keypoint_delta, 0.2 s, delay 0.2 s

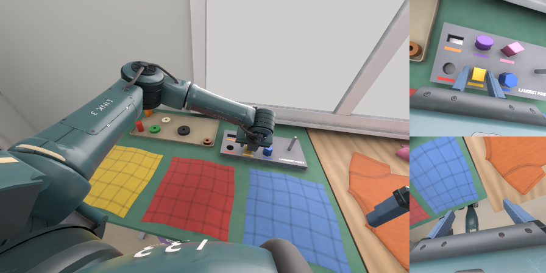R 356 289 83, 0 100 0, 91 0 -41, 110. L 171 417 426, 11 87 49, 97 1 -23, 39. Base. Head 24 41. Camera 1254, 0 66 75, 100 0 0

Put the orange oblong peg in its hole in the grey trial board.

R500500500 L463467522500501499500501499 B500500500
